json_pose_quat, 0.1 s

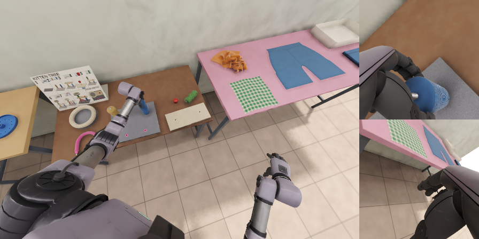R 469 -391 918, 16 -19 -97, 99 4 15, 96, tips 15 -12 123, 26 105 124, 5 106 125, -16 106 122, -40 102 103. L 496 506 841, -24 -24 -94, -77 -54 33, 54, tips 14 -12 124, 24 -80 125, 5 -81 125, -12 -42 56, -28 -39 52. Base. Head 28 67. Camera 212 27 1629, 35 19 -92, 47 -88 0
{"right": {"position": [0.469, -0.391, 0.918], "rotation": [0.124, 0.693, 0.710, -0.014], "gripper": 0.096, "thumb": [0.015, -0.012, 0.123], "index": [0.026, 0.105, 0.124], "middle": [0.005, 0.106, 0.125], "ring": [-0.016, 0.106, 0.122], "little": [-0.040, 0.102, 0.103]}, "left": {"position": [0.496, 0.506, 0.841], "rotation": [0.161, 0.877, -0.449, -0.052], "gripper": 0.054, "thumb": [0.014, -0.012, 0.124], "index": [0.024, -0.080, 0.125], "middle": [0.005, -0.081, 0.125], "ring": [-0.012, -0.042, 0.056], "little": [-0.028, -0.039, 0.052]}, "base": [0.000, 0.000, 0.000], "head": [0.490, 1.162]}

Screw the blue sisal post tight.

{"right": {"position": [0.469, -0.390, 0.918]}, "left": {"position": [0.495, 0.506, 0.843], "rotation": [0.154, 0.742, -0.646, -0.091], "gripper": 0.039, "thumb": [0.018, -0.051, 0.114], "index": [0.022, -0.057, 0.120], "middle": [0.005, -0.059, 0.119], "ring": [-0.012, -0.043, 0.055], "little": [-0.027, -0.040, 0.051]}}
